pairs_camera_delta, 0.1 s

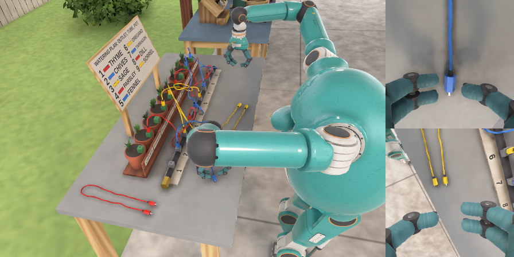R 213 -295 1414, 7 77 64, -82 -32 48, 26, tips 0 -22 129, 12 21 131, -12 21 130. L 84 185 1184, 8 76 65, 99 -11 1, 27, tips 0 23 129, 12 -21 131, -12 -21 130. Base. Camera 933, -8 -76 -65

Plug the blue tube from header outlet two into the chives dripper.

R: grip=+1 thumb thumb_x=+0 thumb_y=+0 thumb_z=+0 index index_x=+0 index_y=+0 index_z=+0 middle middle_x=+0 middle_y=+1 middle_z=+0 | L: position x=+1 y=+12 z=+11 rotation rx=+0.2 ry=-0.1 rz=+0.2 thumb thumb_x=+0 thumb_y=+1 thumb_z=+0 index index_x=+0 index_y=+0 index_z=+0 middle middle_x=+0 middle_y=+0 middle_z=+0 | base forward=+0 left=+0 turn_left=+0.0
